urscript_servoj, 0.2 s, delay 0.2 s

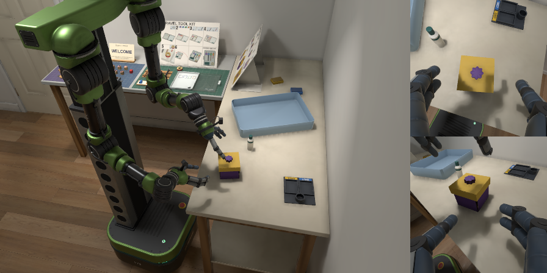R joints 17 -15 103 68 -110 8, 418 -101 912, 55 71 -44, 79 -62 0, 66, tips 0 -42 145, 12 41 147, -12 41 147. L joints -34 -9 124 2 -65 133, 474 30 980, 51 19 -84, 37 -93 1, 119, tips 0 69 145, 12 -68 147, -12 -68 147. Torso joints 690. Base. Camera 843 -976 1999, -30 68 -67, 93 36 -6
servoj([0.2930, -0.2591, 1.7945, 1.1915, -1.9151, 0.1333]) # right
rq_move(122) # right
set_thumb([0.000, -0.042, 0.145]) # right
set_index([0.012, 0.041, 0.147]) # right
set_middle([-0.012, 0.041, 0.147]) # right
servoj([-0.5860, -0.1617, 2.1711, 0.0324, -1.1265, 2.3180]) # left
rq_move(14) # left
set_thumb([0.000, 0.069, 0.145]) # left
set_index([0.012, -0.068, 0.147]) # left
set_middle([-0.012, -0.068, 0.147]) # left
set_torso([0.690])
set_base([0.000, 0.000, 0.0000])

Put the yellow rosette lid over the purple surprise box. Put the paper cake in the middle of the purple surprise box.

servoj([0.3095, -0.2652, 1.8133, 1.1940, -1.9360, 0.1386]) # right
servoj([-0.6173, -0.1514, 2.2436, 0.0040, -1.2125, 2.3526]) # left
rq_move(13) # left
set_base([0.000, 0.000, -0.0004])
